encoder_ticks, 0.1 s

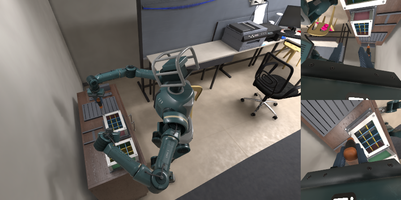R joints 97 7 -84 49 90 -100 132, 589 -64 1076, 0 -1 -100, -100 -1 0, 29. L joints 109 78 -91 106 -43 82 -58, 389 258 1161, 1 -71 -71, 100 1 0, 46. Torso joints 421. Base. Camera 141 758 1975, 4 -69 -72, -100 -6 -1
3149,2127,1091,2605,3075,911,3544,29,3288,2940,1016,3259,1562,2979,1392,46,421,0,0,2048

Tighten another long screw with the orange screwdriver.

3144,2126,1103,2603,3065,905,3785,0,3288,2939,1016,3259,1562,2979,1393,46,420,0,0,2048
